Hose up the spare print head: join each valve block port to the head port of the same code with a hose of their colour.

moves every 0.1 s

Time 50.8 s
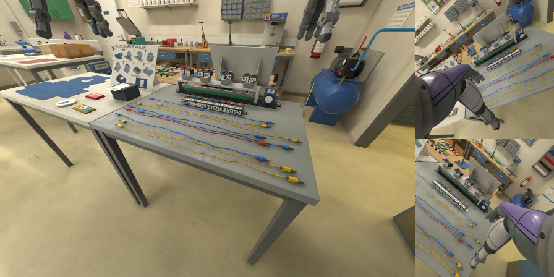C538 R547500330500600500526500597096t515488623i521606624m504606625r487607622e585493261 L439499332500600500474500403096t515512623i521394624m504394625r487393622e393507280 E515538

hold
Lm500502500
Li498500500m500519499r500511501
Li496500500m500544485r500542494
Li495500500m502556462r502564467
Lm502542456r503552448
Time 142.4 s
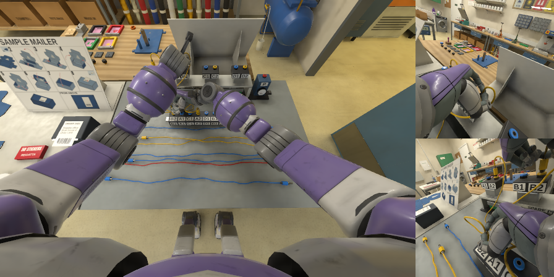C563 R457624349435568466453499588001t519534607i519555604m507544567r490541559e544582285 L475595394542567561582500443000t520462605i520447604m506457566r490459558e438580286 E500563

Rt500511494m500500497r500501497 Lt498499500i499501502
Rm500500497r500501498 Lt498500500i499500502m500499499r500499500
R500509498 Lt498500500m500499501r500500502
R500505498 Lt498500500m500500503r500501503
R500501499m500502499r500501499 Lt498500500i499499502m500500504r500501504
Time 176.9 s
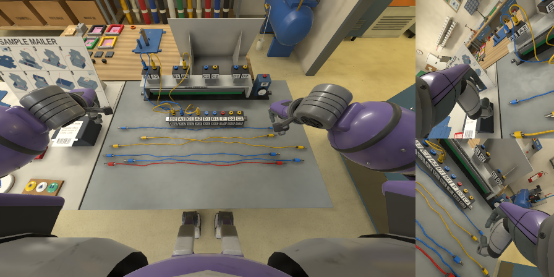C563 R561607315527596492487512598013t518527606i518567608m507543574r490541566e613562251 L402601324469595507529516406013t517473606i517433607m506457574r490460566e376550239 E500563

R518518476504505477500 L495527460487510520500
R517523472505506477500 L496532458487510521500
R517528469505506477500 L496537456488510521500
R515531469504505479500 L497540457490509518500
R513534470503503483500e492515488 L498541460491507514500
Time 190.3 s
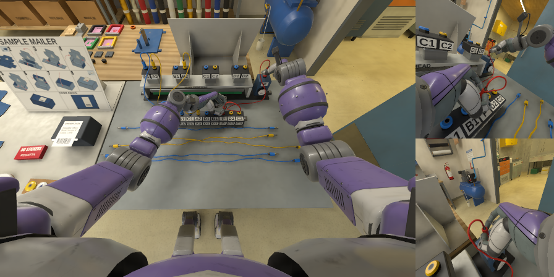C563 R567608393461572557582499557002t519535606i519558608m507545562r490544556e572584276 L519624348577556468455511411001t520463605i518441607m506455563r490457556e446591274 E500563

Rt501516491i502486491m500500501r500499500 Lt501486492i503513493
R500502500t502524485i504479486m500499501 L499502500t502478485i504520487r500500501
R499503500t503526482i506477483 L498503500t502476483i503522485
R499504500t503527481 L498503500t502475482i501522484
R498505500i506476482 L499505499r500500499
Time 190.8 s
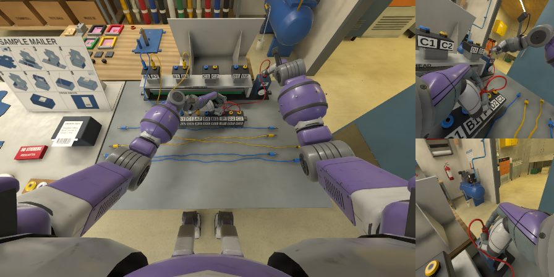C563 R567608393461572557582498557001t520535607i518559608m507545563r490543556e572584276 L519624348577556468455511411000t520463605i519441608m506455563r490457557e445591274 E500563

R498505500
hold
hold
hold
hold
R498507500 L498506498
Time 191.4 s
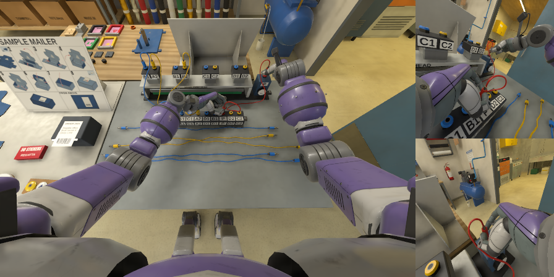C563 R567608393461572557582498557001t520535607i518559608m507545563r490543556e571584276 L519624348576556468455511411000t520462605i518441608m506455563r490457555e446591274 E500563

R498509499 L498508498
R497509500 L498510498
R497509500 L498511498
R497509500
L498509498
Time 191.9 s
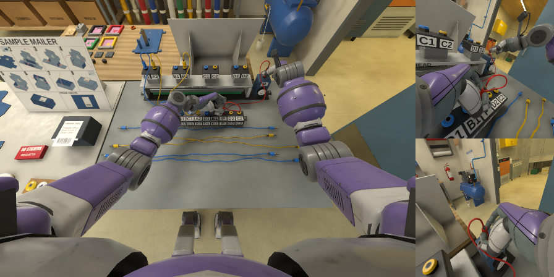C563 R567610393461572558582498557001t520535607i518559608m507545563r490543556e571584277 L519625349576557469455511411000t521462605i518441608m506455563r490457555e446591275 E500563

hold
Lt501477483i506524482
R498508500t500521486i504481488 Lt500482488i504519487
R499504500t500508496i502493497 L499504499499500499500t500493497i501507497
R500501500500500500500t500499500i500500501 L500500500500500499500t500501500i500500501
R500500500t500498500i499501500 L500500500500500498500t500501500i500499500
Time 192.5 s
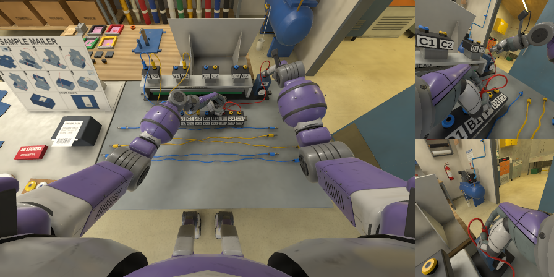C563 R567609393461572557582498557002t521535607i519559608m507545563r490543556e572584276 L519625348575558469455511411001t521463606i518440608m506455563r490457555e445591274 E500563

Rt500498500i499502500 Lt500502500i500498500
Rt500497500i500503500 Lt500502499
Rt499494500i499506500m500500502r500499502 Lt500505500i499495499m500501502r500501502
Rt498495500m500499506r500499505 Lt498507501i499495499m500501505r500501505
Rm500498507r500499505 L501501499t498505501i500497500m500500506r500502507
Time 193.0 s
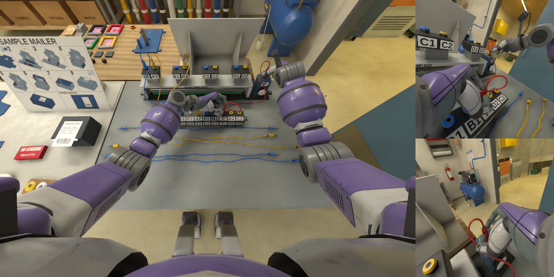C563 R567609392461572558582498557011t520529607i517565608m507544565r490542558e572584275 L519625348576558469455511411008t520469606i517435608m506456565r490458557e446591274 E500563

R500499500500500501500t498504500i501496500m500499509r500498508 L501499499499500501500t497497501i500504500m500501509r500502509
R500489501502500503500t499506500 L501489500497501509500m500501507
R500479501503500505500i501495500 L501479502496501516500i501505500
R500485500i500495499 L501485502498501512500i501505500
R500498500i500497500 L501497501
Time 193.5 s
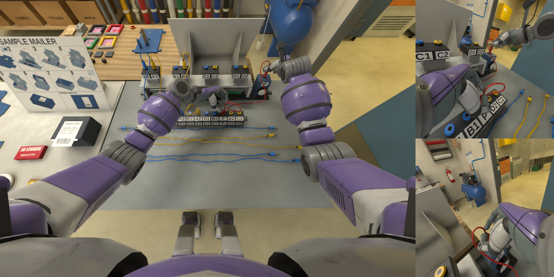C563 R567603393458568560582500557003t518534607i518560608m507543574r490540566e573584275 L519619349565568466454500411003t517466607i518440608m506457574r490460566e442588278 E500563

Rt500501499i500498500 L501503500t500499500
R500503501 L500503500t500500499
R500505500t500503497i501494497m500500499r500500499 L500505500t501496497i501506497m500500499r500500499
R500507499t499500500i500499500m500501500r500500501 L500506500t500500499i499500500m500500501r500500499
R500508499t500503498i501496498m500500499r500501500 L499508499t500497499i500503499m500500499
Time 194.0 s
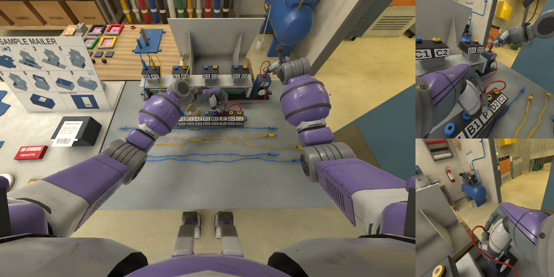C563 R567605393458568560582500557000t518536605i519556607m507543574r490540565e572584275 L519621349565568466453500412000t518464605i519445607m506457574r490460566e443588278 E500563

R499510500t500500501i500502501m499500501r500500501 L498510498t499500502i499497502m500500501r500500501
R498512500t499500502i499502501 L498513498r500500501
R497515500i499503502 L498515497
R498516501t498499503 L499516498t497502503i499497502
R500517502 L500516499t496502503
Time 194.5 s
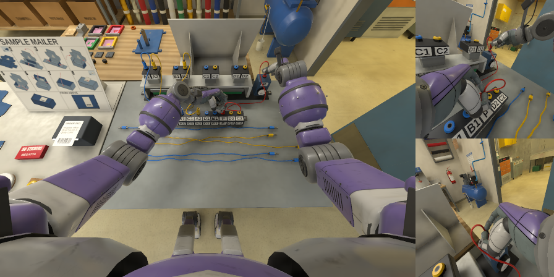C563 R566607394458568561582499557000t519538605i519557606m506543575r490540566e571585276 L519623350566568467453502412000t520462605i519443606m506457574r490460566e444588278 E500563

R501514502t499500500i500499501m500500499r500500499 L500516500t496502502i499498502
R502513501t499504498i501496499m500500497r500500497 L500512502t498498499i500502500m500500498r500500498
R502513500t499508496i501493497 L498512501t498494497i501505498m500500497r500500497
R500512498i501493497m500500497r500500497 L497512500t498491496i501507497m500500497
R499512499m501500497r500500497 L498511499i501506498m500500497r500500497
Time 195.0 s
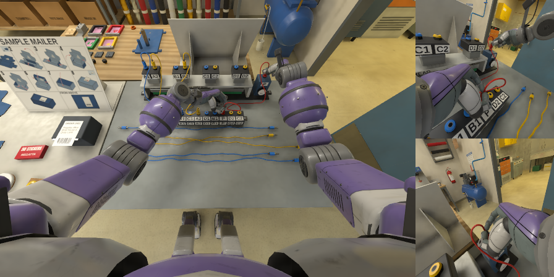C563 R567607393458567561582499558000t520538605i519556606m506543572r490540563e572585276 L519624350566568467453502412000t521463604i519445605m506457572r490460564e444588278 E500563

R499512501m501500497r500500497 L499511499m500500497r500500497
Lm500500497
Rm500500497r500500497 Lt498492497m500500497r500500497
hold
Lm500500497r500499497
R499511501t499507497m500500498r500501498 L499510499
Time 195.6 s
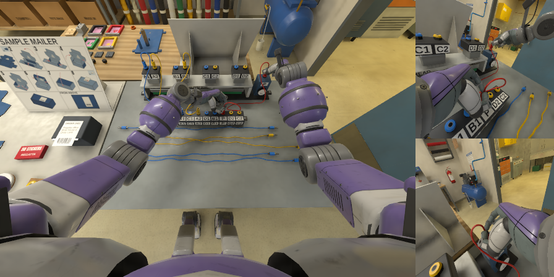C563 R567607394458567561582499557000t520538605i520556606m507543567r490540559e572585276 L519624350565568467453502412000t521462604i519445605m506457567r490460559e444588278 E500563

R500506500499500500500t498503498i500497499m499500500r500500501 L500506500499500501500t498497499i500502500m500500501r500500501
R501500498500500500500t498495502i499505501m500500505r500500505 L498499501500500500500t497504502i499494502m500500505r500501505
R506491492t497490501i498510502m500499507r500500507e512500492 L489489502500500501500t497510503i498489503m500501507r500501508
R512481483499499498500t498489502i498511502m500500506r500500506 L478479504500499502500t497511503i498488502m500500506
R516476475498497496500m500501504r500500504 L465471500501499504500i499493501
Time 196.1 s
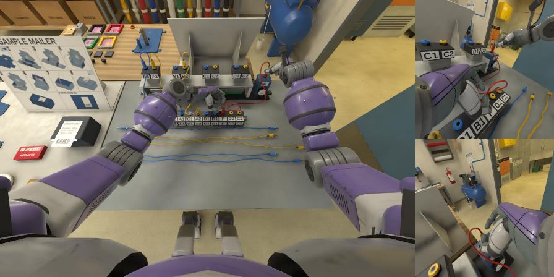C563 R568604390458568561582499557006t518532606i518563607m506543572r490540563e576585271 L515620349565569467454501411006t518468606i518437607m506457571r490460564e439588277 E500563

R519480470496496494500i499502500 L453471494501498507500t499503499m500499502
R519485470494495491500 L448474489502498509500
R518490470494495489500 L446479485502498511500t500500499
R518495471493494489500 L445482482501498512500e453487484
R517498471493493488500 L444484479502497513500e454485482
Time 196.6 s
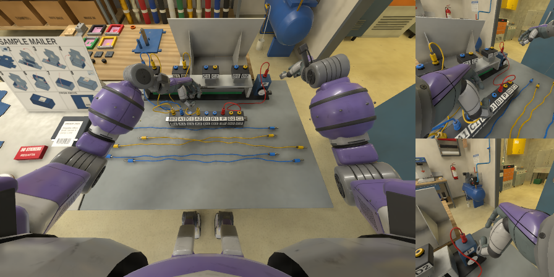C563 R579595373466580550575491565014t518527607i517567608m506544574r490540566e590582261 L486606344552581473458497409014t517473606i518433608m506456574r490460566e416584271 E500563

R517500469492493486500 L443486477502497515500
R516503466491492485500 L444489475503496517500
R514506464490491483500 L447494474503495520500
R512508461488490480500e527480477 L450498473503495522500
R509510459487489478500e526477478 L453501473504495524500
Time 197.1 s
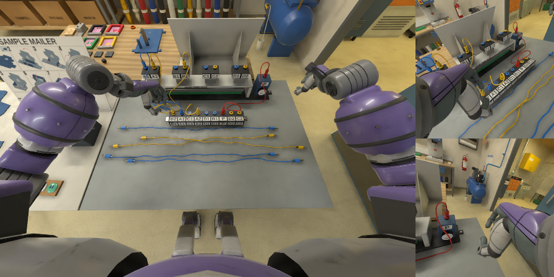C563 R588597353488594531560482578014t517527607i517567608m506544574r490540566e605574249 L455601331524596483469491405014t517473606i518433608m506456574r490460566e394573258 E500563

R506511460487489479500 L460505474504495524500
R505513460487489479500 L465508475504495524500
R504514461487489478500 L470511476503494524500
R502515462488489478500 L474513477503494524500
R500516462488489479500 L476514478504494524500
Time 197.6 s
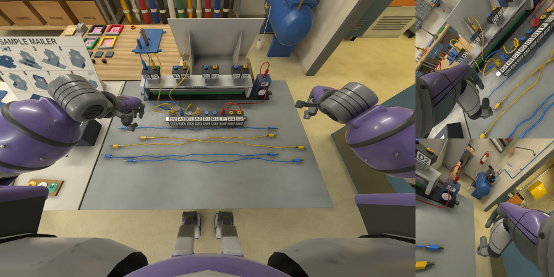C563 R592603333520597511537482591014t517527607i517567608m506544574r490540566e614564239 L437604320486599491483488402014t517473606i518433608m506456574r490460566e385566248 E500563

R500518461487489479500 L477516477504494525500
R500520460487489478500 L479519476504495524500
R500525458487489478500 L479525474504495524500
R500531455488490479500 L479530471504494524500
R500535458490492483500 L483534471504495520500
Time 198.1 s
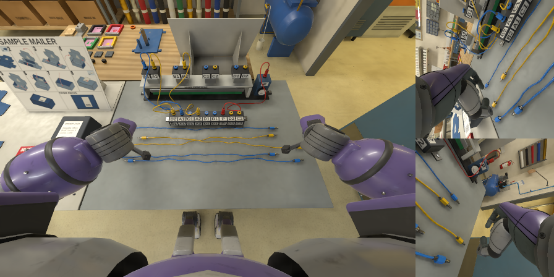C563 R593614310556583498512494599014t517527607i517567608m506544574r490540566e616561233 L423614306445584495498492400014t517473606i518433608m506456574r490460566e386570241 E500563

R499538461491493486500e496509487 L487537471503496516500
R499534471495496491500e495509491 L492533477502498510500
R500527480498498496500e495508491 L496527484501499505500
R500517489 L499516491
R500506497499500500500 L500506497
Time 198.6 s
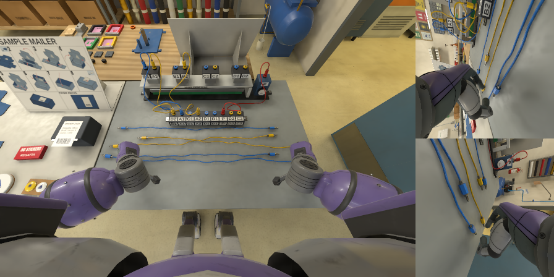C563 R593630294571571496502503600014t517527607i517567608m506544574r490540566e614565227 L417630294429571495504497400014t517473606i518433608m506456574r490460566e390575234 E500563

hold
R500500501
L500500500
hold
hold
R500509502500495500500 L501508501500507500500
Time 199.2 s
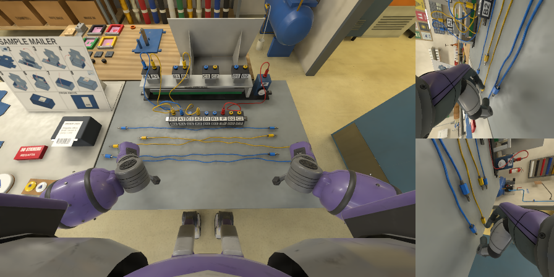C563 R593631294570571496502504600014t517527607i517567608m506544574r490540566e613566228 L417631294430571496503497400014t517473606i518433608m506456574r490460566e390575234 E500563

R499518503500490500500 L502516501499513500500
R499520502500492500500 L501518499499512500500
R500516501500495500500 L501515497500507500500
R500512501 L500508491
R500508500 L499503486
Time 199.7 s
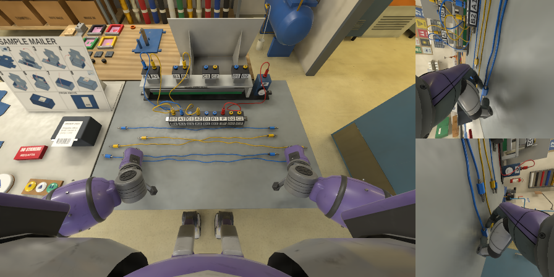C563 R593639295571571504491504600014t517527607i517567608m506544574r490540566e613567226 L417638293429571505489496401014t517473606i518433608m506456574r490460566e388573232 E500563

R500504500 L498500490
L499500497
Ri500501501 L501502505
L502504509
L501505507
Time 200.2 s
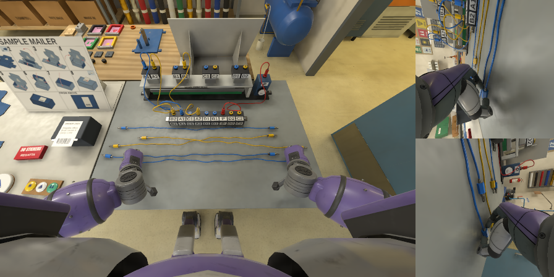C563 R593639295571571504491503600014t517527606i517566607m506544574r490540566e612567227 L417639292429571505489496401014t517473606i518433608m506456574r490460566e388573231 E500563

L500505503
Rt500501500
Ri499502502
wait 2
L500501499499493500500
L499499499499487500500e509511505
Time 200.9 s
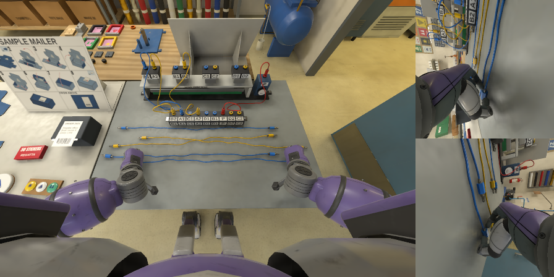C563 R593639295571571504491503600013t517527606i517567607m506544574r490540566e612567227 L417639293429571503492497400014t517473606i517433607m506456574r490460566e389574232 E500563

Rt500499500 L499501499499486501500i500499501
L499503500500489501500
Ri499503502 L500503500500493500500i499500501
L499503499
hold
